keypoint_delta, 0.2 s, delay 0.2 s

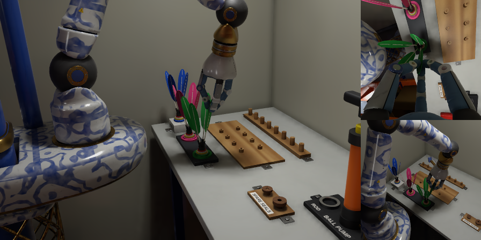R 67 306 927, -20 97 17, 84 26 -48, 1, tips 0 -9 147, 7 5 147, -7 5 147. Base. Camera 475, -2 35 94, 100 6 0

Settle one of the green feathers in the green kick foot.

R500500500494499503505502497t500496500i503502500m497501500 B500500500
